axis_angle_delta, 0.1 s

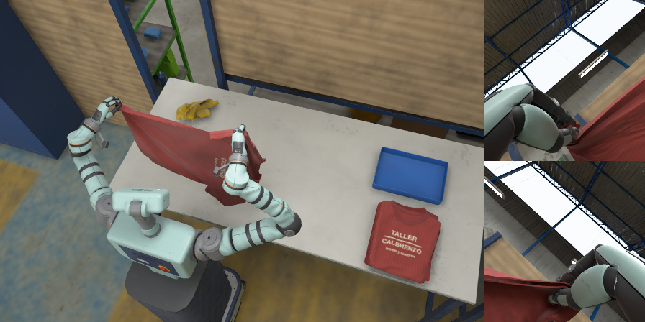R 358 -258 1630, 87 18 -47, 46 10 88, 0, tips 13 32 106, 18 42 105, 3 39 105. L 358 243 1592, 85 -22 -47, -45 12 -88, 0, tips 15 -34 103, 17 -48 105, 4 -47 105. Base. Camera -408 -667 2877, 45 25 -86, 34 -93 -9

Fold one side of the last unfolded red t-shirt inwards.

right position: 0.0 0.0 -0.1; rotation: -0.09 -1.00 0.00 0.1; gripper: 0.0; thumb: 0.2 2.1 -0.8; index: -0.1 -1.3 -0.6; middle: 0.1 -0.5 -0.3
left position: 0.0 0.0 -0.1; gripper: 0.0; thumb: 0.0 -1.1 -0.4; index: 0.0 1.1 -0.4; middle: 0.0 0.3 -0.2
base: 0.0 0.0 0.0
